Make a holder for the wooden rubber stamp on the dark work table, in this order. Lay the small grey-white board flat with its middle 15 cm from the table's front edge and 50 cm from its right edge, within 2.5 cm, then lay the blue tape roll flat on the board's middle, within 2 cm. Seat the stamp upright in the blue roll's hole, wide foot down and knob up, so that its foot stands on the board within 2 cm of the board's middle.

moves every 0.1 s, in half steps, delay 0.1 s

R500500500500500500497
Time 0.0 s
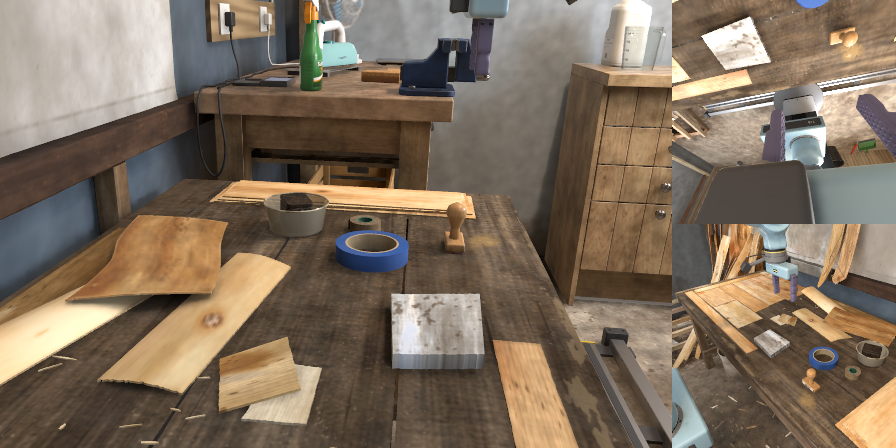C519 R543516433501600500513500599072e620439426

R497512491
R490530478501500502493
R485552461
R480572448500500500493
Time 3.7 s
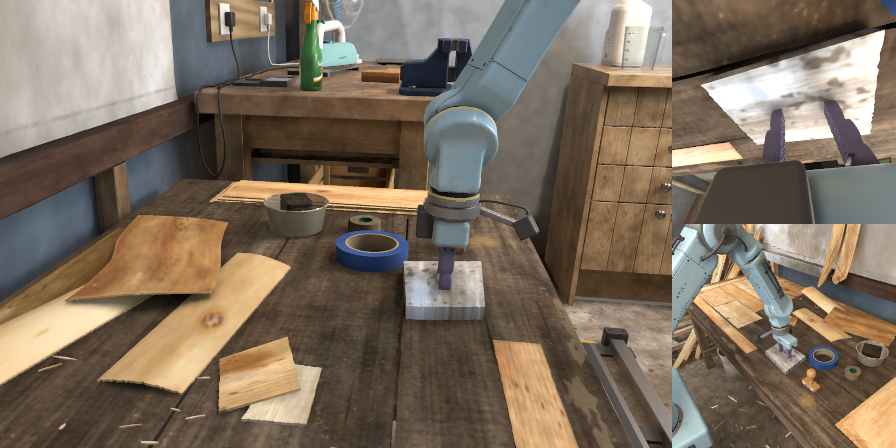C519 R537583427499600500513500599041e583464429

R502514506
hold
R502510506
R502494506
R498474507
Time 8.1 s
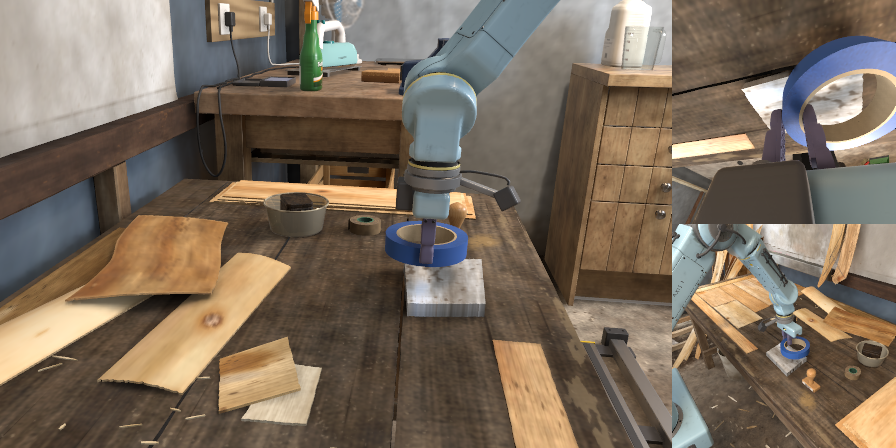C519 R532574422500600500513500599018e586461424

R517508482
hold
hold
hold
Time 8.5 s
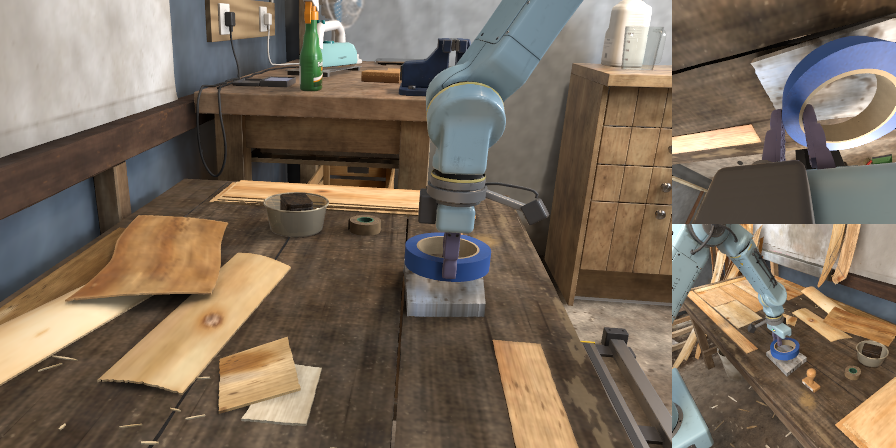C519 R536576418500600500513500599018e587460423

R499514503
R499526503
R499528503
R500520500500500500532
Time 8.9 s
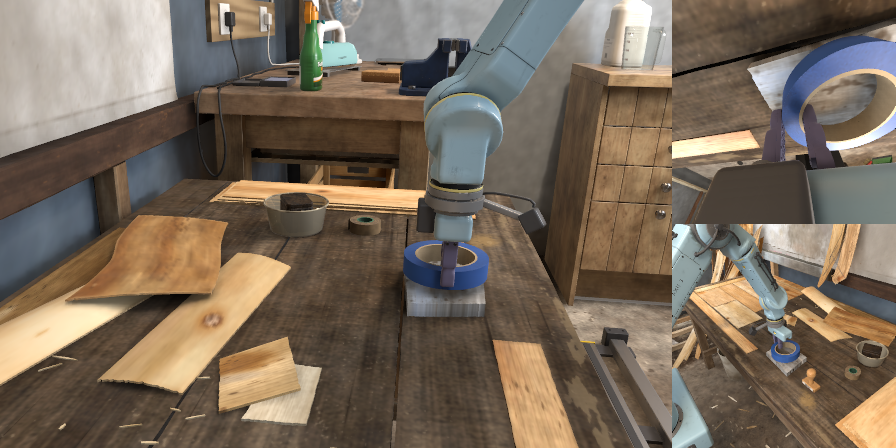C519 R535580418500600500513500599018e584463423

R500512500
hold
hold
hold
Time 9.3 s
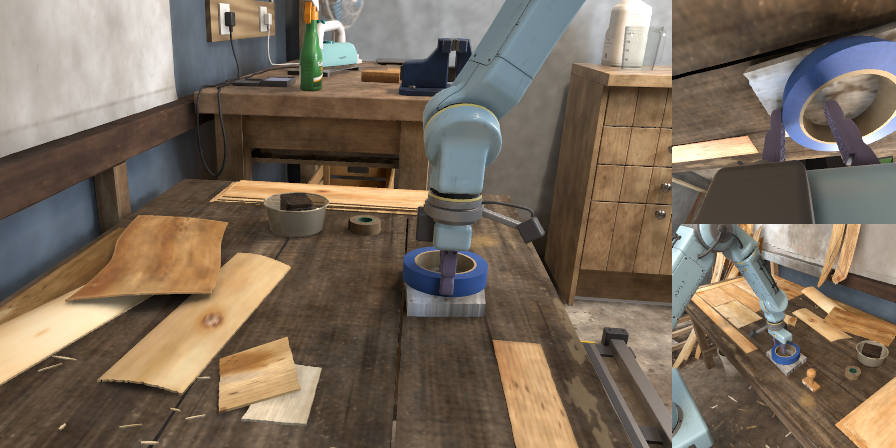C519 R535582418500600500513500599048e583464423

hold
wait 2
R499480498
R501458497
R505438513
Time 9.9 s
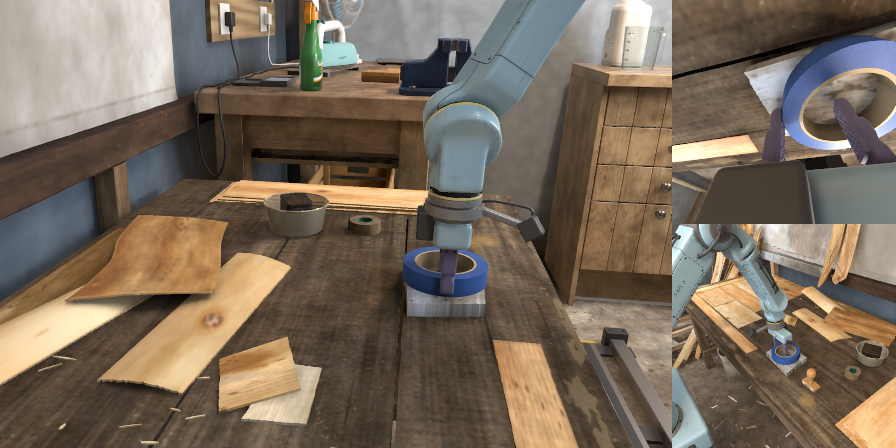C519 R535579418500600500513500599050e586461423

R508430537
R516444564
R521468581
R524486595
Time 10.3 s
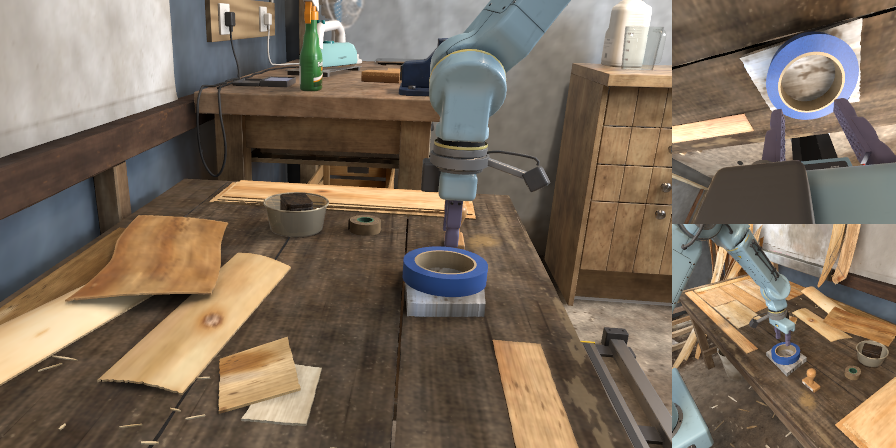C519 R538566428500600500513500599050e595454430

R524494595
R523498598
R523500598502500499500
R524502595
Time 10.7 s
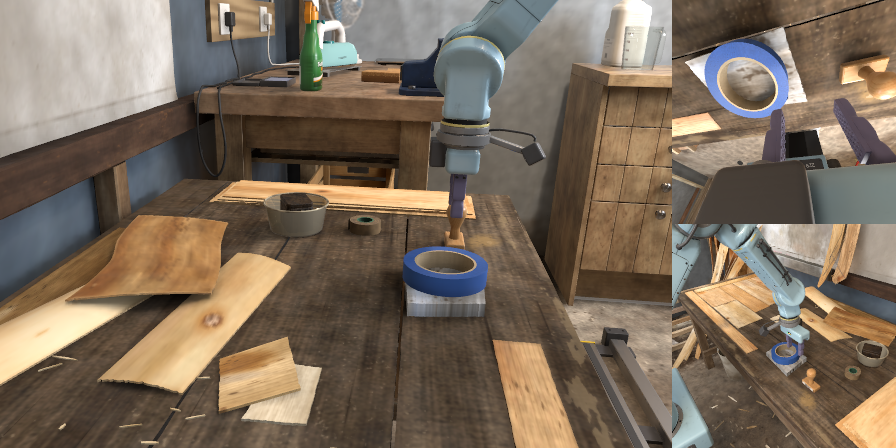C519 R542565446500600500513501599050e598453438

R523500585
R517500568
R511500545
R506500523
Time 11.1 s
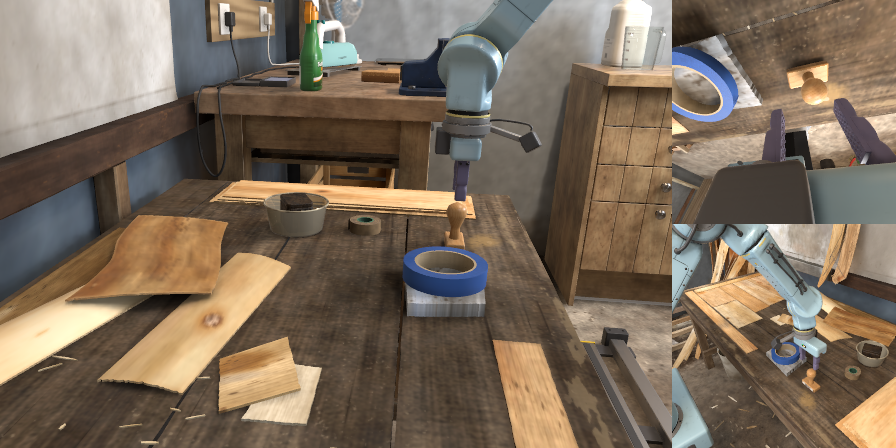C519 R547565466500600500513500599050e601454449

hold
hold
hold
R499516503
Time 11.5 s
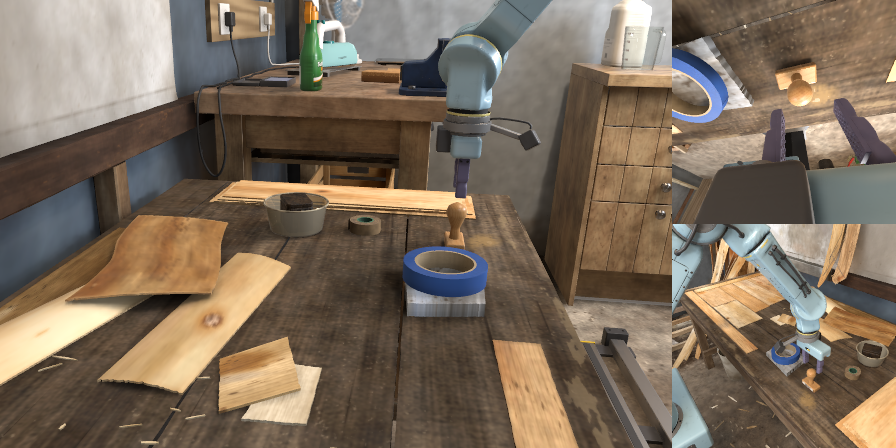C519 R548565468500600500513500599050e601454449

R499534504
R499548504
R501550504500500500491
R501542502
